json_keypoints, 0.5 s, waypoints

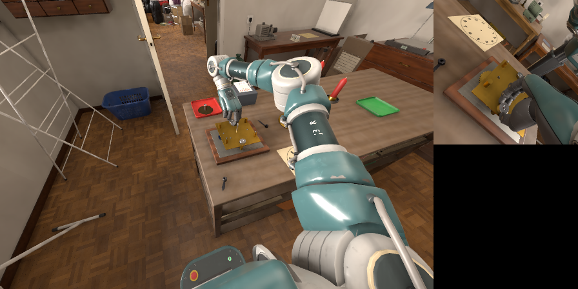R 572 -265 929, -1 0 -100, -99 -11 1, 15, tips 9 31 124, 24 59 125, 7 63 126, -10 42 57, -21 41 51. Base. Head -20 50. Camera 128 -31 1357, 60 -22 -77, -34 -94 0
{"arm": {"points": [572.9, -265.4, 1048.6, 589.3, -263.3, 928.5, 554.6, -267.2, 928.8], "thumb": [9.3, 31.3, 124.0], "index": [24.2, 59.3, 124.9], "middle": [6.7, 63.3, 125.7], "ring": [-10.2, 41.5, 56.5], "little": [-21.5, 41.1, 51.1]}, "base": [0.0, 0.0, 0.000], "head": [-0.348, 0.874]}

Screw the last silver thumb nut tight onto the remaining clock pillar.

{"arm": {"points": [572.8, -262.4, 1049.1, 580.3, -268.3, 929.1, 563.9, -256.2, 929.2], "thumb": [22.7, 53.1, 116.4], "index": [22.2, 51.4, 121.8], "middle": [6.0, 50.8, 120.8], "ring": [-10.2, 43.5, 55.5], "little": [-21.3, 41.7, 50.5]}, "base": [-0.1, 0.0, 0.001]}
